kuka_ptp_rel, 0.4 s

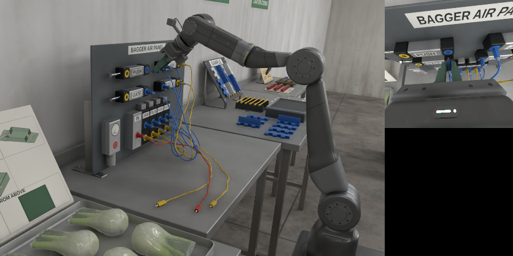R joints -3 28 41 -3 66 3, 732 -38 346, 71 0 -70, 0 -100 0, 12. Torso joints 295. Base. Camera 52 1123 538, 40 -87 -29, -90 -43 6

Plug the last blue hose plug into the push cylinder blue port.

PTP_REL {A1 -0.21, A2 2.42, A3 -3.31, A4 -1.03, A5 0.70, A6 1.01}
GRIP(0.0)
